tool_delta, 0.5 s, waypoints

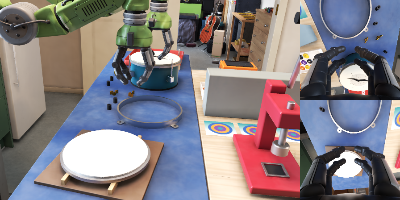R -33 284 798, 0 100 0, 98 0 -19, 21, tips 19 -19 147, 18 19 147, -18 19 147, -18 -19 146. L 35 284 1065, 0 100 0, -95 0 30, 22, tips 19 19 146, 18 -19 146, -18 -19 146, -18 19 146. Base. Camera 459, 2 40 92, 100 -4 0

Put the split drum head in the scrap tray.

R497498500500500507500i500500500m500501500r500499500 L498500500500500494501t500501500i500500500m500500500r500500500 B500501500
